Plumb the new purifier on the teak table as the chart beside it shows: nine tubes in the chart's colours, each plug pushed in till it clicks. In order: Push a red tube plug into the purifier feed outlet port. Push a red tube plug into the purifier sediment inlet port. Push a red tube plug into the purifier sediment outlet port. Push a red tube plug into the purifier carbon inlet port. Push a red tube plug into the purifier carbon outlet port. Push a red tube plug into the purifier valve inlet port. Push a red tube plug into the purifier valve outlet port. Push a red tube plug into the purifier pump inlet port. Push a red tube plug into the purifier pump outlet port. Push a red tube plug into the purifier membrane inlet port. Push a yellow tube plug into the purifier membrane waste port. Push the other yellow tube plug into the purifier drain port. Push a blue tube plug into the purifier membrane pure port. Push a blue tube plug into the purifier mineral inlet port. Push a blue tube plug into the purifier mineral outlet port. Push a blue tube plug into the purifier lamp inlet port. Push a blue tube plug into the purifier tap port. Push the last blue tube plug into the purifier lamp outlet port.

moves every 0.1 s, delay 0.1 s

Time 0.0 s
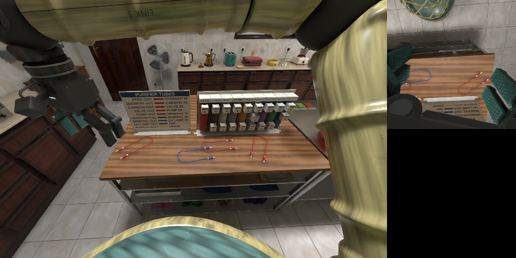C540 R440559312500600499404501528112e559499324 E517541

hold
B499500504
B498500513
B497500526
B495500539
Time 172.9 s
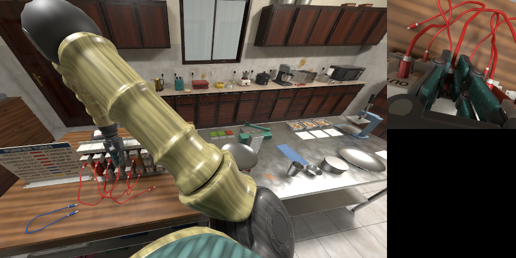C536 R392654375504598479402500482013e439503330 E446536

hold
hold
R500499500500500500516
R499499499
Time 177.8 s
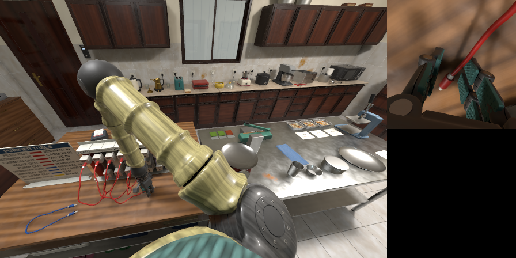C536 R427708361501600500418501557035e433530350 E446536

hold
hold
R500500500500500500464
hold
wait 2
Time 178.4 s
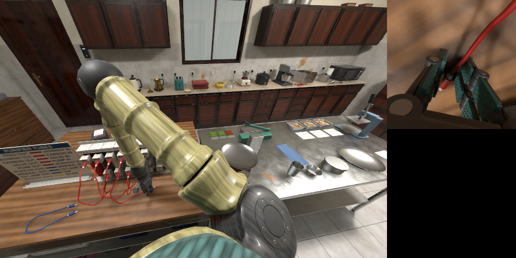C536 R427708361501600500418501557013e433530350 E446536

hold
hold
hold
hold
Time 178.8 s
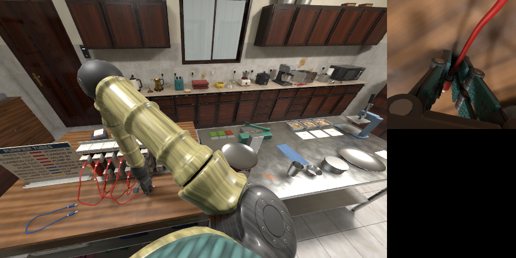C536 R427708361501600500418501557013e433530350 E446536

hold
R501496500502495499500
R501491501505488497500
R501486502507482496500
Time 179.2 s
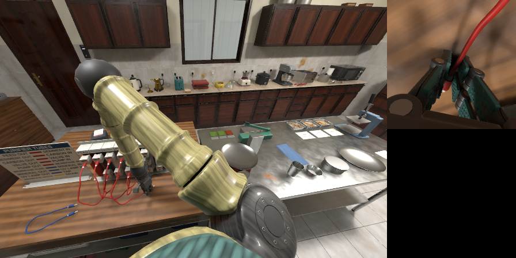C536 R427706361502600503413500550013e431529345 E446536

R502482503509478496500
R502480505511476496500
R502480505511475497500
R501481504511475498500
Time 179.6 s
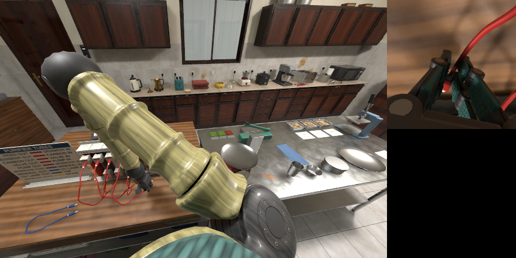C536 R428699363504598517402500521013e428524335 E446536

R501483504511476499500
R500488505509480500500
R499494508507484500500
R498502512504491500500
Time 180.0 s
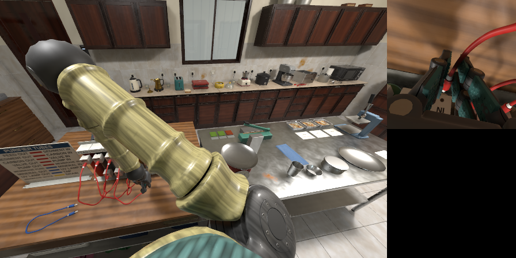C536 R428692366495595532401500484013e429518331 E446536

R498506514
R499505509
R501501503
hold
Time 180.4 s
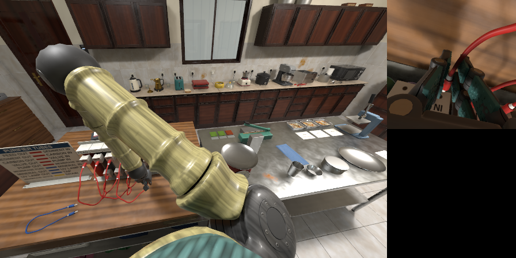C536 R427694370495594533402501482013e429520334 E446536

R500499499
hold
R499500501
R499499504
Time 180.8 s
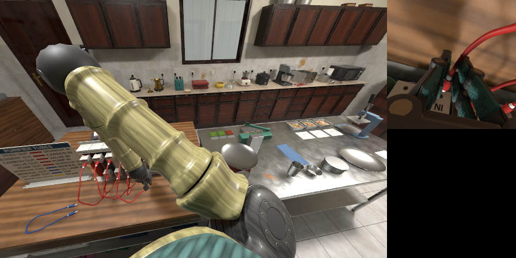C536 R427694370494594533402500482013e429520334 E446536

R499499507
R499500508
R499500507
R499500505
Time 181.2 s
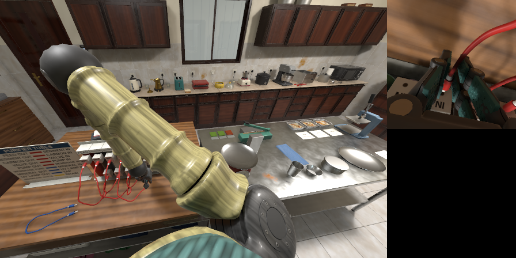C536 R427694373494594533402500482013e430520335 E446536

R499499505
R499499506
R498499509
R498500513
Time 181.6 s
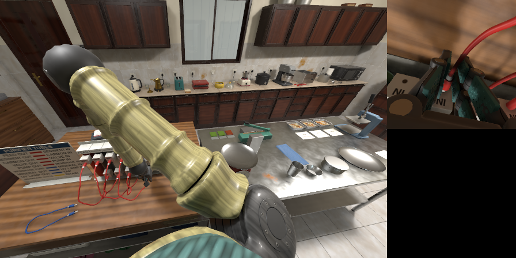C536 R426694376495594533402501483013e430521337 E446536

R496499517
R497499512
hold
R498499504
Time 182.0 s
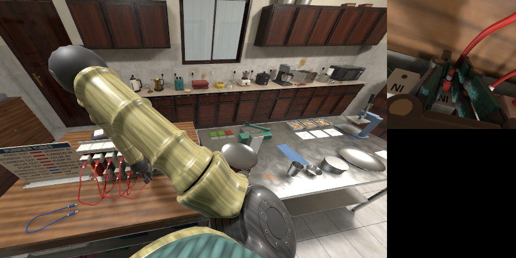C536 R426694379495595532402501483013e431521338 E446536

R498499502
hold
R499499502
hold
R498499502
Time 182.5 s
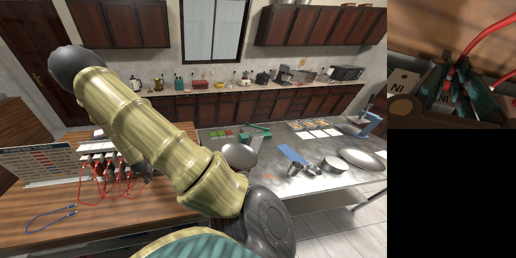C536 R426694379495594532402501483013e431521338 E446536

R500500500500500500500
hold
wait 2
R500500500500500500517
hold
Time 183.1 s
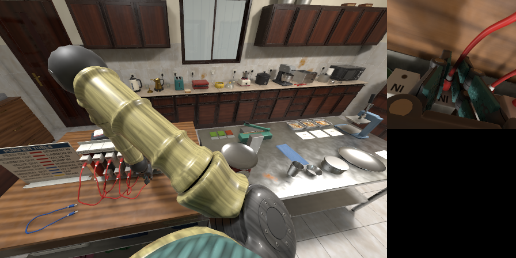C536 R426694379495594532402501483013e431521338 E446536

hold
hold
R500499499
R500489496
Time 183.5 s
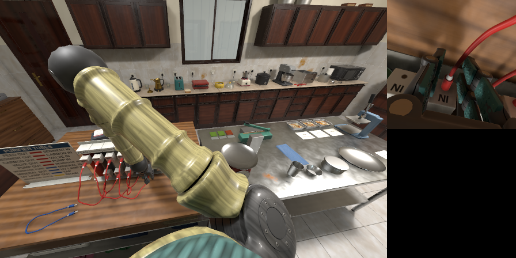C536 R426694379495594532402501483030e431521338 E446536

R500475492500500501500
R501459489498500500500
R502448489494500499500
R502440490491500499500
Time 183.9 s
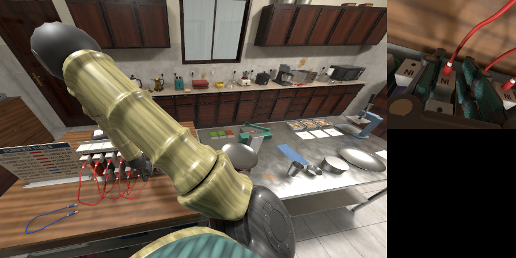C536 R426678375495596529402500482030e437506330 E446536

R502436491489500498500
R502437492488500498500
R502439491489500498500
R501447492490500498500
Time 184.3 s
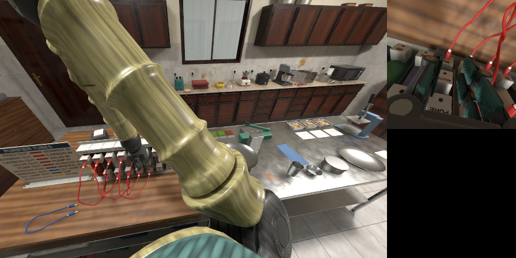C536 R427650371497599513402499482030e452484318 E446536

R501456494492500498500
R501474498495500498500
R500490500
hold
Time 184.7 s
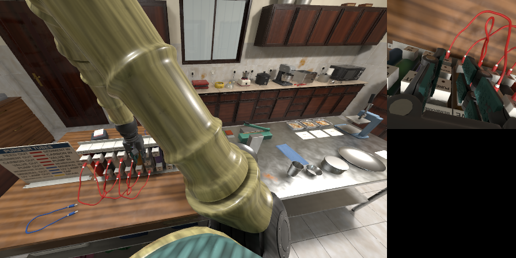C536 R427638369499600506402500482030e458477312 E446536

hold
hold
hold
hold
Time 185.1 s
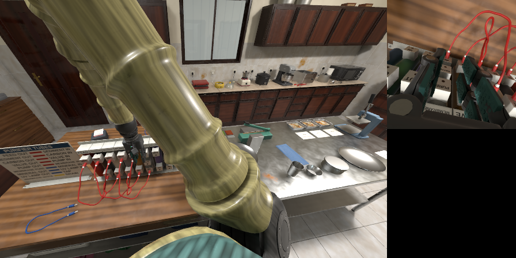C536 R427638370499600505402500482030e458477311 E446536

R500500500
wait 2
R505489505499500500540
R509477512499500500540
R514465519499500500540
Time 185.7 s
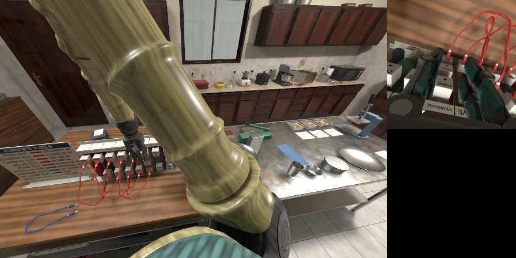C536 R429633372499600505402500482059e462475311 E446536

R518456523499501500540
R520450526499501500535
R521448527499501499500
R521448528499501499500
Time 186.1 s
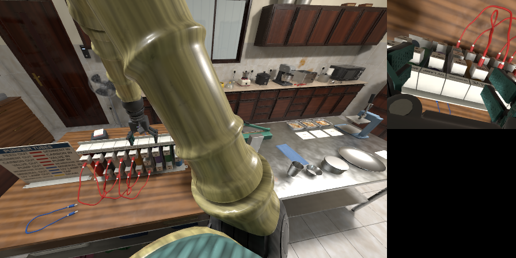C536 R437612384499600503401499483112e475466308 E446536

R520449528498501499500
R520450527
R519453525499501499500e517492494
R515460521e512495496
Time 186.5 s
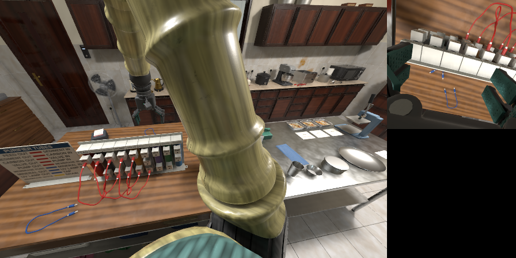C536 R446590396499600501401499485112e485461305 E446536

R512467517499501499500e510496499
R509476513
R506484509
R503492505
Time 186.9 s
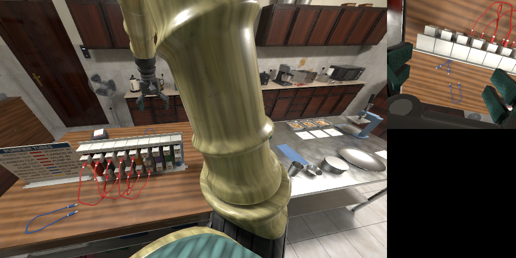C536 R450579402500600500401500486112e490460305 E446536

hold
R499500499
hold
hold
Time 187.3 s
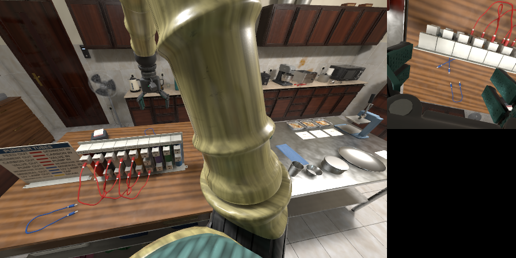C536 R450578402500600500401500486112e490460305 E446536

hold
B500500502
B500500510
B500500520
R498500499 B500500531
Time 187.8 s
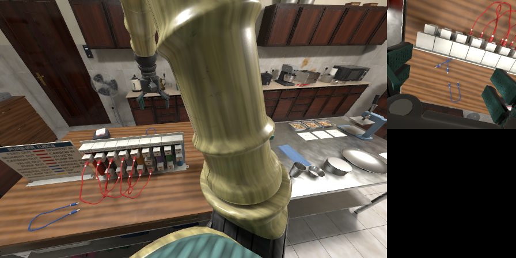C536 R450578402500600500401500485112e489460305 E446536

B500500541
R498499499 B500500550
R498499499 B500500557
B500500564
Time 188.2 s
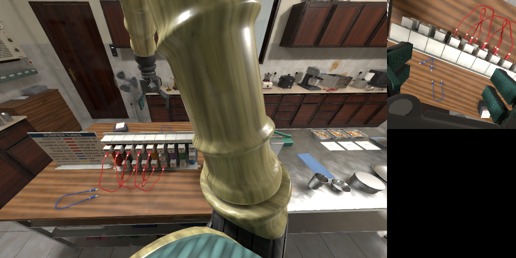C536 R450578402500600500401500485112e489460305 E446536

R499500499 B500500571
B500500574
B500500577
B500500579
